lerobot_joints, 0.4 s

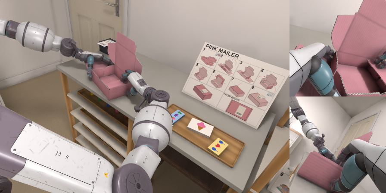R joints 63 40 -44 84 141 -48 -91, 756 -78 66, 19 76 -62, 16 60 78, 50, tips 21 17 153, 30 87 154, 6 88 154. L joints 91 53 -88 88 139 -18 -6, 784 134 34, -13 -81 -57, -99 16 0, 119, tips 21 24 144, 30 -145 144, 5 -137 150. Torso joints 418. Base. Camera 135 -665 641, 64 47 -60, 64 -76 9
{"right_j1.pos": 63.0, "right_j2.pos": 40.0, "right_j3.pos": -44.4, "right_j4.pos": 83.5, "right_j5.pos": 140.6, "right_j6.pos": -48.2, "right_j7.pos": -91.3, "right_grip.pos": 42, "right_thumb_x.pos": 21.1, "right_thumb_y.pos": 17.4, "right_thumb_z.pos": 153.4, "right_index_x.pos": 29.9, "right_index_y.pos": 87.3, "right_index_z.pos": 154.2, "right_middle_x.pos": 5.8, "right_middle_y.pos": 87.8, "right_middle_z.pos": 154.2, "left_j1.pos": 90.9, "left_j2.pos": 52.6, "left_j3.pos": -88.3, "left_j4.pos": 88.0, "left_j5.pos": 139.2, "left_j6.pos": -18.0, "left_j7.pos": -6.5, "left_grip.pos": 100, "left_thumb_x.pos": 20.8, "left_thumb_y.pos": 24.4, "left_thumb_z.pos": 144.5, "left_index_x.pos": 29.6, "left_index_y.pos": -144.5, "left_index_z.pos": 144.1, "left_middle_x.pos": 5.3, "left_middle_y.pos": -137.0, "left_middle_z.pos": 150.4, "t1.pos": 417.8, "forward.pos": 0.0, "left.pos": 0.0, "turn_left.pos": 0.0}

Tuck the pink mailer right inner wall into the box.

{"right_j1.pos": 64.5, "right_j2.pos": 41.7, "right_j3.pos": -46.8, "right_j4.pos": 86.3, "right_j5.pos": 137.4, "right_j6.pos": -44.3, "right_j7.pos": -87.3, "right_grip.pos": 25, "right_thumb_x.pos": 22.1, "right_thumb_y.pos": 25.7, "right_thumb_z.pos": 152.4, "right_index_x.pos": 29.9, "right_index_y.pos": 83.3, "right_index_z.pos": 154.2, "right_middle_x.pos": 5.8, "right_middle_y.pos": 84.8, "right_middle_z.pos": 154.2, "left_j1.pos": 90.9, "left_j2.pos": 52.6, "left_j3.pos": -88.4, "left_j4.pos": 88.0, "left_j5.pos": 139.1, "left_j6.pos": -17.9, "left_j7.pos": -6.4, "left_grip.pos": 100, "left_thumb_x.pos": 21.4, "left_thumb_y.pos": 24.0, "left_thumb_z.pos": 144.6, "left_index_x.pos": 30.0, "left_index_y.pos": -141.4, "left_index_z.pos": 145.4, "left_middle_x.pos": 5.6, "left_middle_y.pos": -134.0, "left_middle_z.pos": 151.1, "t1.pos": 417.8, "forward.pos": 0.0, "left.pos": 0.0, "turn_left.pos": 0.0}
